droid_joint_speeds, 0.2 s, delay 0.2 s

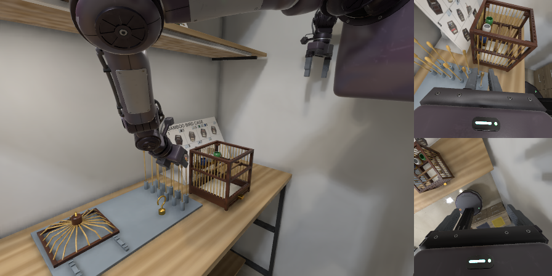R joints -17 139 23 111 -68 41 138, 439 -312 528, 0 0 -100, 0 -100 0, 110. L joints 55 69 -93 88 -16 24 52, 511 274 201, 39 -65 -65, -85 -53 1, 24. Torso joints 945. Base. Camera -111 544 487, 83 -50 -27, -51 -86 4

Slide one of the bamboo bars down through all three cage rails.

[0.00, 0.00, 0.00, 0.00, 0.00, 0.00, 0.00, 0.00, 0.00, 0.00, 0.00, 0.00, 0.00, 0.00, 0.00, 0.96, 0.000, 0.000, 0.000, 0.00]
